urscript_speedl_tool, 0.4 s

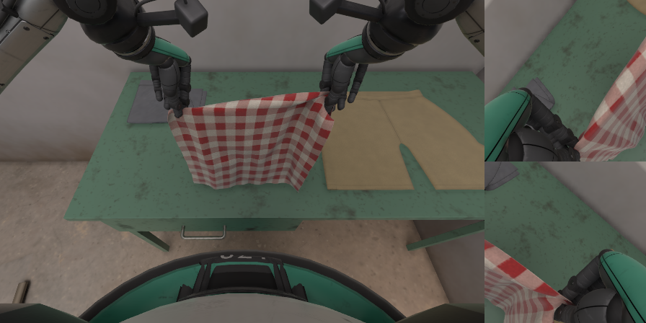R 160 277 305, -3 98 -19, -5 19 98, 0, tips 15 43 125, 23 50 126, 4 48 126, -13 47 122, -28 49 109. L -116 279 302, -4 98 -19, -26 -20 -95, 0, tips 15 -37 126, 21 -51 126, 5 -51 126, -12 -47 122, -27 -49 109. Base. Head 0 56. Camera 1425, 0 84 54, 100 0 0

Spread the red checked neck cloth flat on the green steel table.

speedl(in_tool([0.003, -0.104, 0.040, 0.33, -0.06, 0.07]), a=5) # right
rq_move(255) # right
set_thumb([0.000, 0.000, 0.000]) # right
set_index([0.000, 0.000, 0.000]) # right
set_middle([0.000, 0.000, 0.000]) # right
set_ring([0.000, 0.000, 0.000]) # right
set_little([0.000, 0.000, 0.000]) # right
speedl(in_tool([0.028, 0.100, 0.038, -0.34, 0.00, -0.07]), a=5) # left
rq_move(255) # left
set_thumb([0.000, 0.000, 0.000]) # left
set_index([0.000, 0.000, 0.000]) # left
set_middle([0.000, 0.000, 0.000]) # left
set_ring([0.000, 0.000, 0.000]) # left
set_little([0.000, 0.000, 0.000]) # left
set_base([0.000, 0.000, 0.000])
set_head([0.00, 0.00])
